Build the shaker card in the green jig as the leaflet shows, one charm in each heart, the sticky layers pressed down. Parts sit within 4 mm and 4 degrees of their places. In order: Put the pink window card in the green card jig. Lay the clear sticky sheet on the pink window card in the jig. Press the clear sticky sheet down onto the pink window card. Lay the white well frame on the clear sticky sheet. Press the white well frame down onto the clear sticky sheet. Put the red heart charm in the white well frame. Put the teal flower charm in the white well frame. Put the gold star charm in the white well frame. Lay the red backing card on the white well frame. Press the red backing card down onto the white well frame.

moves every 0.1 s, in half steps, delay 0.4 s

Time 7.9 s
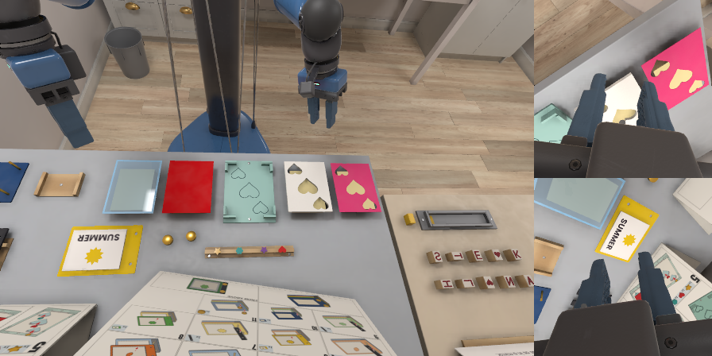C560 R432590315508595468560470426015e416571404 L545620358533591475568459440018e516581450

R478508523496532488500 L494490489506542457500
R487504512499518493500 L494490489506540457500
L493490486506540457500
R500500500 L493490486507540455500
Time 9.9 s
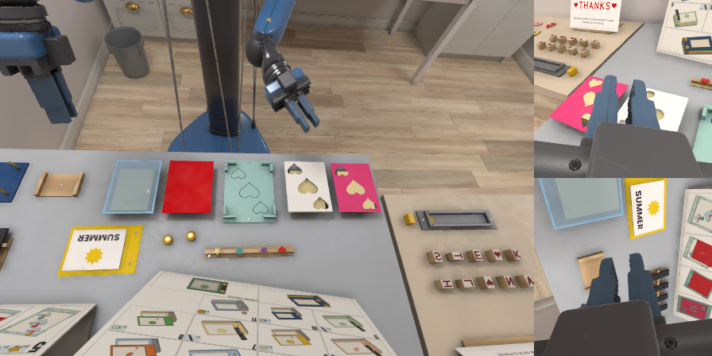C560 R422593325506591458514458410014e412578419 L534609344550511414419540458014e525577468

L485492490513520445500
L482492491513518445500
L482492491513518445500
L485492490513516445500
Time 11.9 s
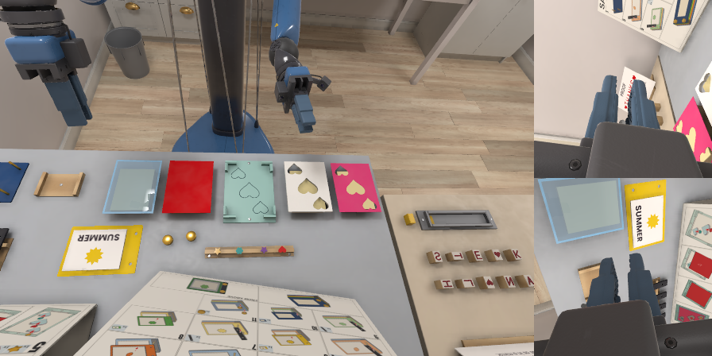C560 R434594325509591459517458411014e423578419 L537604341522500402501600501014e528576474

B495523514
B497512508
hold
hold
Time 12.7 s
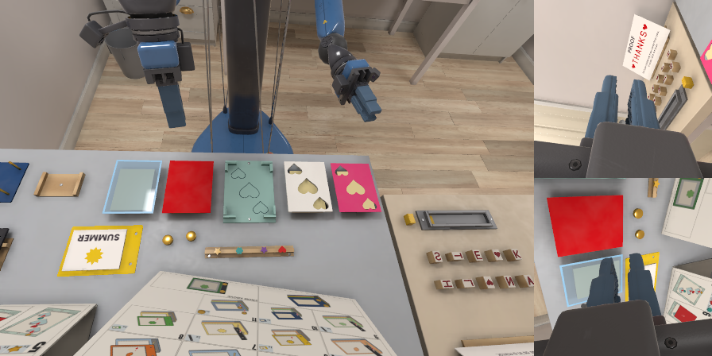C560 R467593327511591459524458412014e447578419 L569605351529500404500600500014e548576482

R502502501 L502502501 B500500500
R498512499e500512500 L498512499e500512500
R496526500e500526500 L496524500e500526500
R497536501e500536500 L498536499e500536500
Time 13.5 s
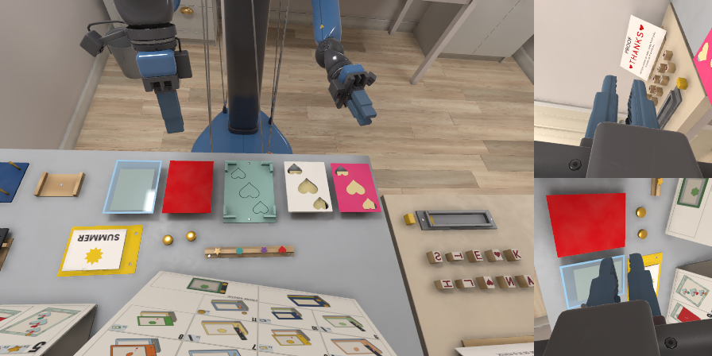C560 R467599327511591459524458412014e447583420 L568610351529500404500600500014e547581482

R500538500e500540500 L500538500e500540500
R498538499e500540500 L498538499e500540500
R498538499e500540500 L500540500e500540500
R500538500e500540500 L500540500e500540500
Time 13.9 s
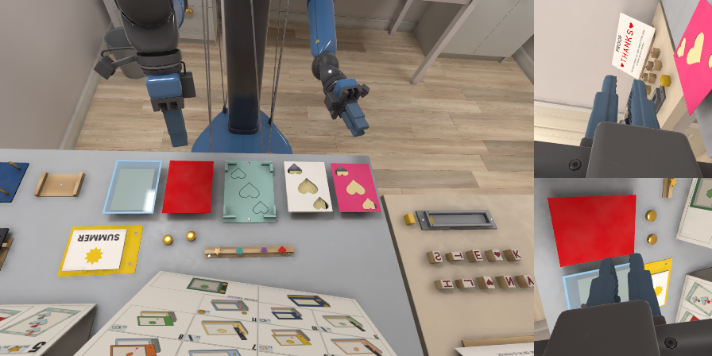C560 R467609327511591459524458412014e446592420 L569620351529500404500600500014e547591482

R502540501e500540500 L500540500e500540500
R502540501e500540500 L500538500e500540500
R500540500e500540500 L500540500e500540500
R498538499e500540500 L499538502e499540502
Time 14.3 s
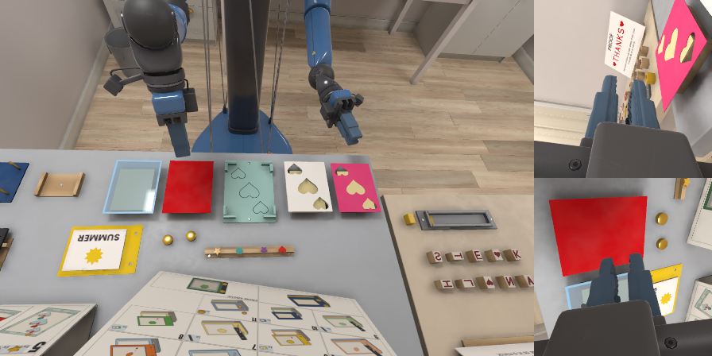C560 R467618327511591459524458412014e446601420 L568629351529500404500600500014e547600482

R500534500e501540498 L499534502e499540502
R500524500e501538494 L500526500e500538504
R500512500e500522496 L502512501e499522502
hold
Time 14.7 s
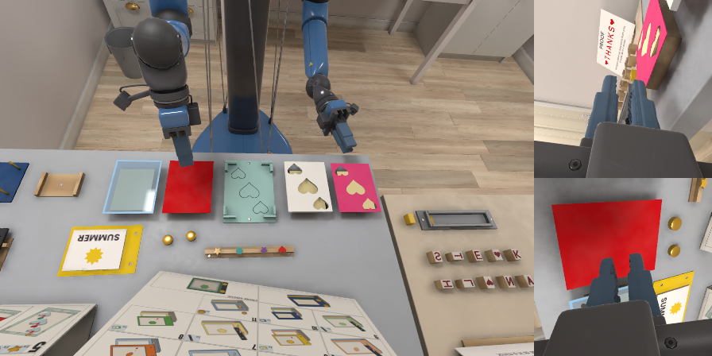C560 R467627327511591459524458412014e446610420 L568638351529500404500600500014e547609482

L500500500
hold
hold
L501502498
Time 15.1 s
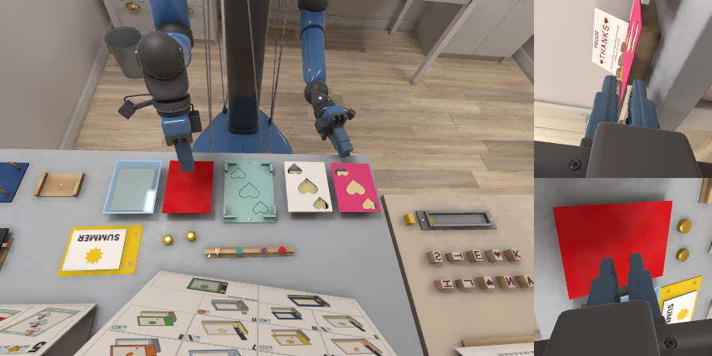C560 R467630326511591459524458413014e447615419 L568642351529500404500600500014e547614483

L502504488
L505506478497500501500
L506506472
L504504468
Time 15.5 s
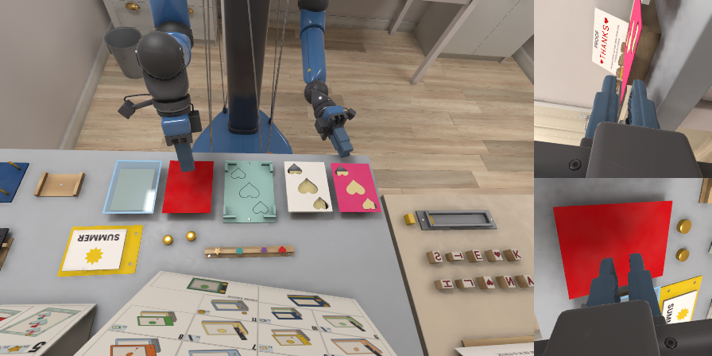C560 R467630327511591459524458412014e447615419 L568642351529500404500600500014e547614482

L502502471
L502502479
L502500488
hold
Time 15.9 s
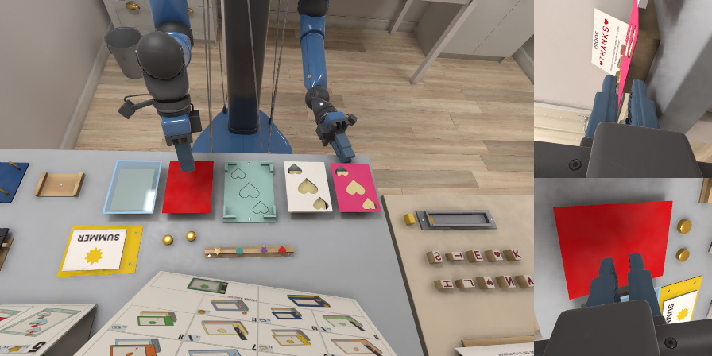C560 R467630327511591459524458412014e447615419 L569643345529499404500600499014e547616476

hold
L499500502500500500486
hold
hold
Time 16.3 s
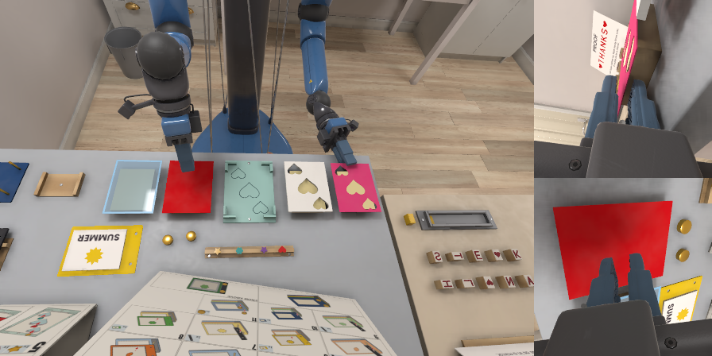C560 R467630327511591459524458412014e447615419 L570643342529499404500600499014e547616473

hold
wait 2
L500496500
L500482500
L493466501
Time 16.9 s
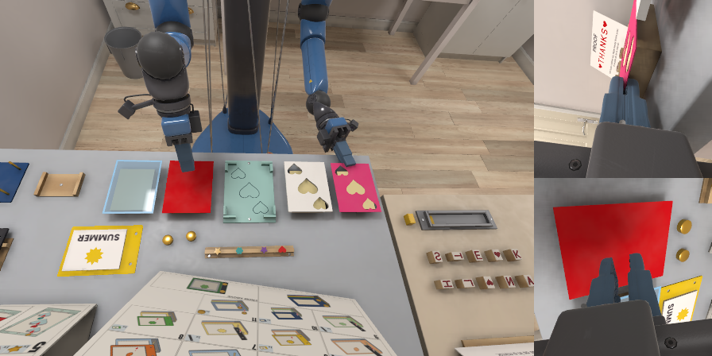C560 R467630327511591459524458412014e447615419 L570643342529499404500600499000e547616473

L464464499498500499500
L436474497
R507502490 L416488496
R516504475 L405496494
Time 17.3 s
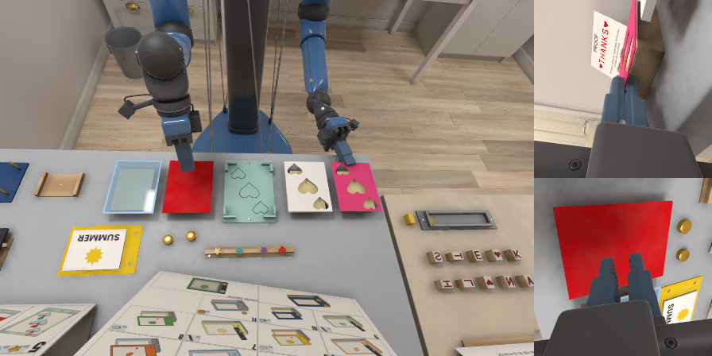C560 R467630326511591459524458412014e447615419 L570640342529499404500600499000e548616474

R523506462 L402500493
R526508455 L402502493
R527508453 L401500494
R526508455 L402498497
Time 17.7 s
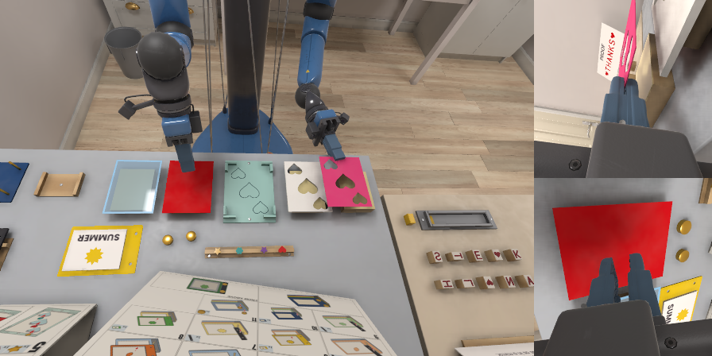C560 R468631325511591459524458412014e447614417 L554636341529498404500600498000e555617472

R526508455 L403498495
R526508455 L404500494
R523506462 L405500494
R518506471 L409500496
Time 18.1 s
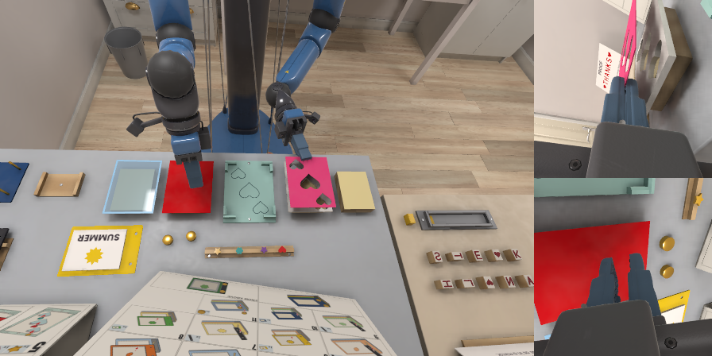C560 R474633315511591460524458412014e451611409 L532636340530498404500600498000e555618461

R511502483 L429498496502500501500
L452498497
L475498500
L493500501
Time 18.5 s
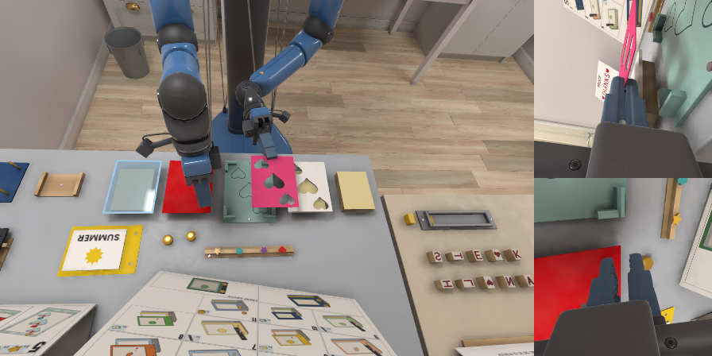C560 R480634306511591460524458412014e453607402 L511636339529498404500600498000e547619449

hold
hold
R521502500 L501510498504500500500
R547506501 L501520498512502499500
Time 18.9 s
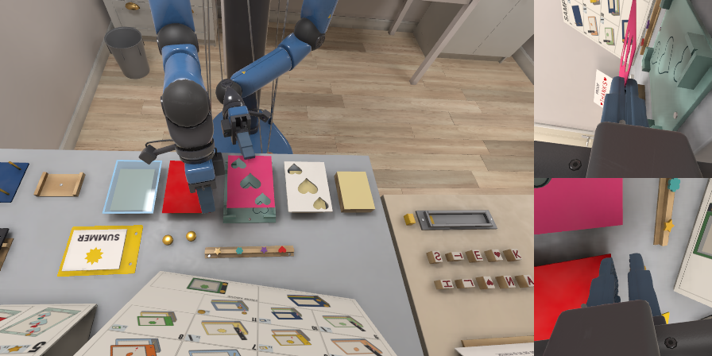C560 R480635305511591459524458412014e454607402 L502636338530499405500600499000e543619446

R575508500499502502500 L501526498515502501500
R590514501 L503530499517500502500
R579532501 L503526499512500499500
R552548501 L501518498
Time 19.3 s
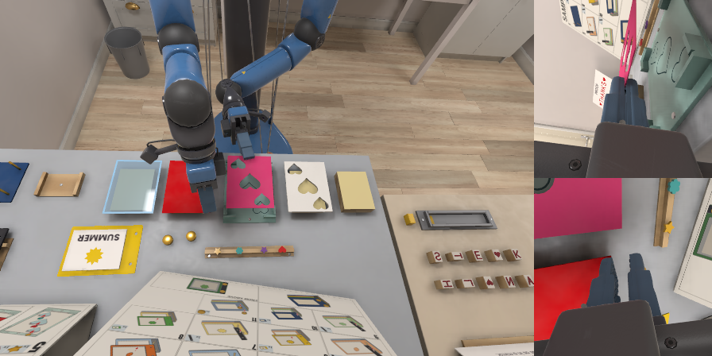C560 R484635305511591459524458412014e456606401 L502638338529502404500600502000e543619446

R522546501 L498510499
R506532501499500497500 L498504499500500500510
R500516500 L500500500500500500509
hold
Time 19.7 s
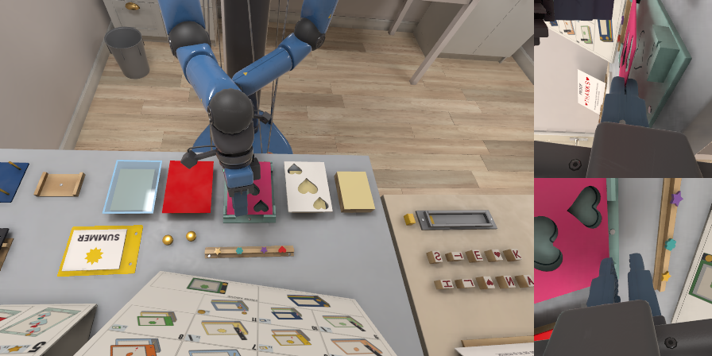C560 R501641305510591459523458412014e463604400 L502643338529511405499599511000e543619446

hold
hold
hold
hold
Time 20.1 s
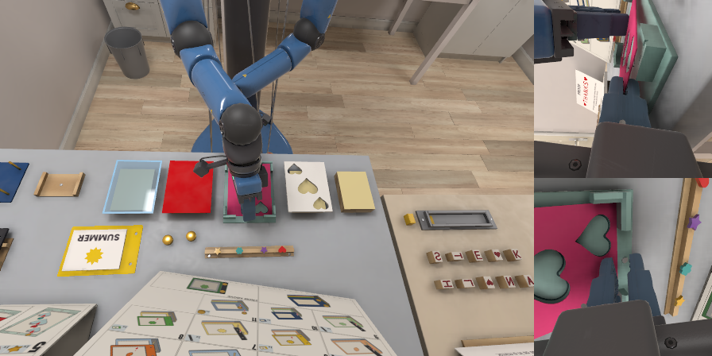C560 R503646305511590459523457413014e463604401 L502644338529511405500599511009e543619445

hold
L502500501513500500500
L502500505526500503500
L499500520529500502500
L500500534527500501500
L512494545518500501500
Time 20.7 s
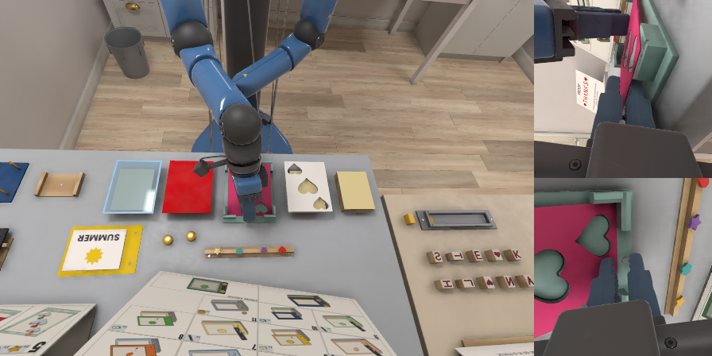C560 R503646305511590459523457413014e463604401 L502644338529512405499599513008e543619446

R500500500 L526486548511500501511
R500484500 L546474529516496504500
R497466501497502501500 L560462503523492508500
R491464500488508501500 L567458477528490511500
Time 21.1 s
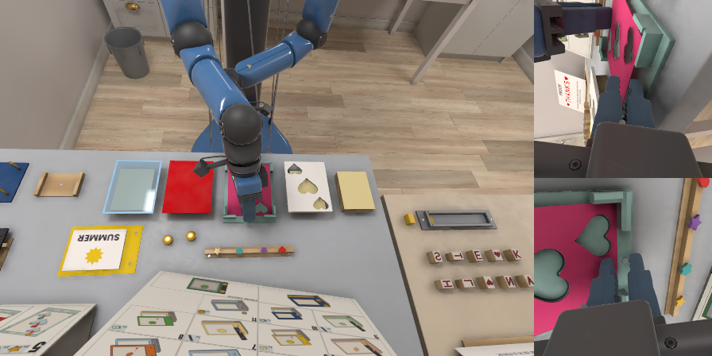C560 R503646305511590459523457412014e463604401 L502644344529532410498595533008e547619450

R484474500479516500500 L567460456530492512500
R476476503474522502500 L560464439531496510500
R472476505472524501500 L551472425531502510500
R470478509470524500500 L541482420529510509500
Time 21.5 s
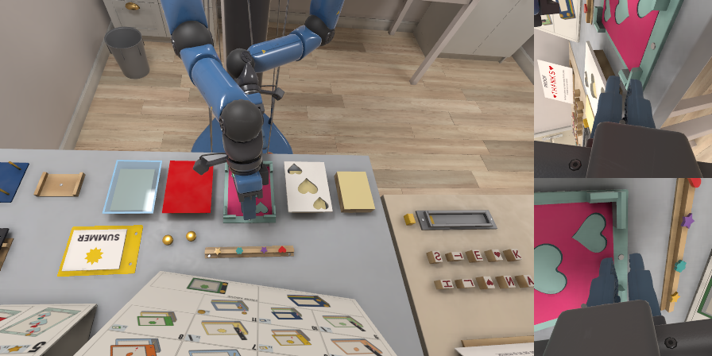C560 R503641305510590457522456413014e462605402 L513638348530546416492588546016e551619453

R467480514470522500500 L530492419528516506500
R463480519470522500500 L516498427527522505500
R459480521470522500500 L508502438525526504500
R454482525469520499500 L501506448523526503500
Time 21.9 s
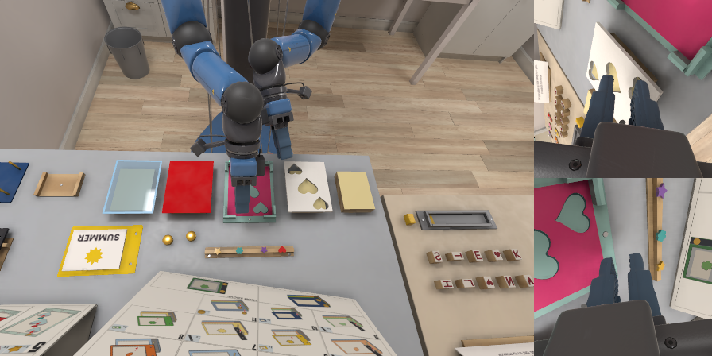C560 R497636306501579439508439421014e460611411 L526631333525567430485574566019e544618439

R450482530468520501500 L495510454522526505500
R445484534468520501500 L490512463521528507500
R441486538468518501500 L487512470519528508500
R435490545467514503500 L487510482513520505500
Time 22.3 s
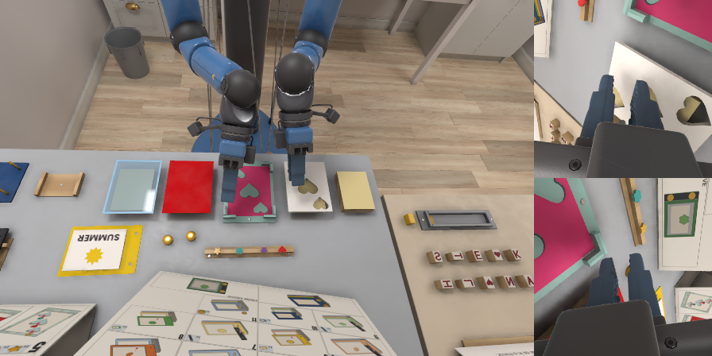C560 R489632310490563423495423437014e454616424 L530631318511581442495558581019e542614421

R430492551463512505500 L491506491508514502500
R421496558465512506500 L495502497504508502500
R415500561466508509500
R412506562467504510500
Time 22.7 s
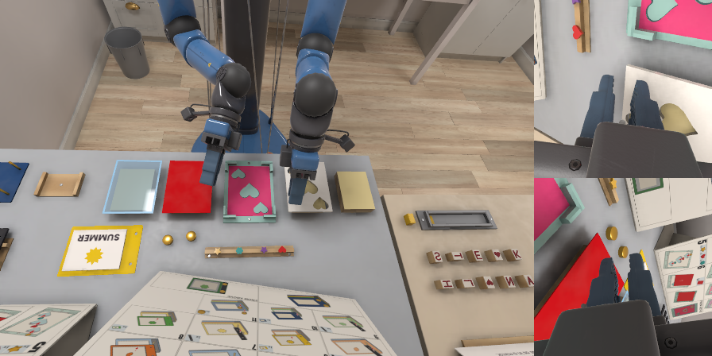C560 R476628318478543412488410459014e445619439 L528634310496589455510545588019e542609410

R415510561471502512500
R414520558475498512500
R418530551481496510500
R433540536489494508500
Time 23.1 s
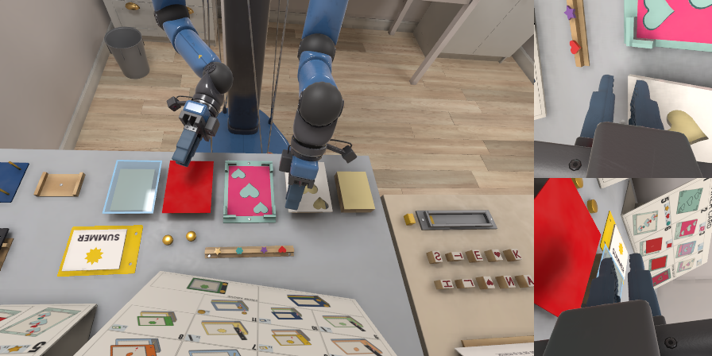C560 R458628331471517406491402485014e434618458 L527634309493590457514543589019e542608409

R448544520494490506500
R468544501501488503500
R486540488504490500500
R495522488503494499500
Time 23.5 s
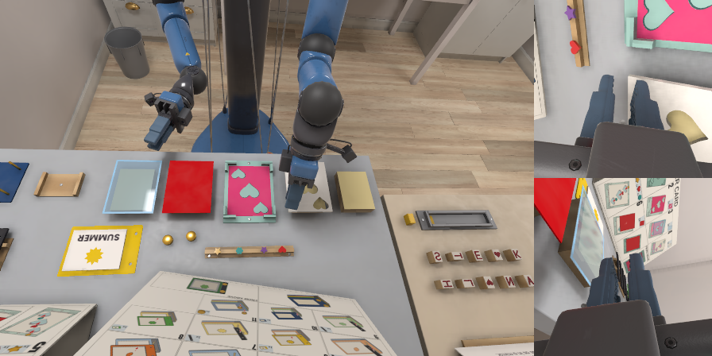C560 R439633343472499404499400501014e434614474 L527634309493590457514543589019e542608409

hold
hold
hold
hold
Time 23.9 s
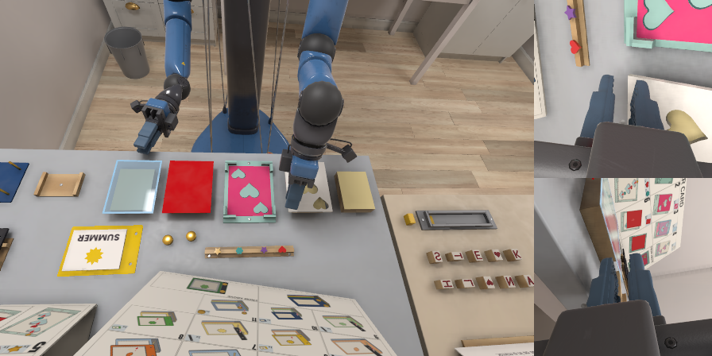C560 R433643342480499402501400501014e439614474 L527634309493590457514543589019e542608409

R502498483501500498500
R504498468
R504498463
R503498470
